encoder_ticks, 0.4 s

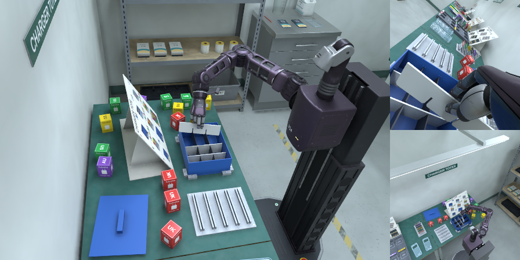R joints 103 63 -108 103 127 -50 -51, 468 -169 161, 4 12 -99, 24 96 13, 0, tips 12 34 104, 19 44 106, 5 45 105, -8 35 47, -19 35 42. Torso joints 616. Base. Camera 738 810 998, -19 -74 -65, -98 20 6
3221,2769,824,3225,3496,1478,1466,0,12,34,104,19,44,106,5,45,105,-8,35,47,-19,35,42,616,0,0,2048

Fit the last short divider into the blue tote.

3173,2792,864,3156,3569,1328,1254,0,14,49,98,18,36,102,5,38,102,-8,35,47,-18,35,42,616,0,0,2048
